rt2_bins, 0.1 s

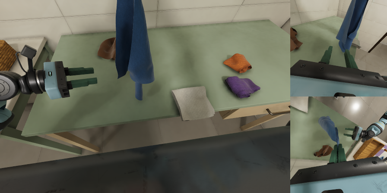R 493 -22 1240, 1 33 -95, -63 74 25, 2. L 481 131 978, 29 -91 -30, -95 -31 -1, 39. Base. Head -8 58. Camera 187 -10 1281, 52 -7 -85, -14 -99 0

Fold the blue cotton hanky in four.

0 128 128 128 128 128 128 255 126 123 127 124 127 136 171 128 128 128 128 128
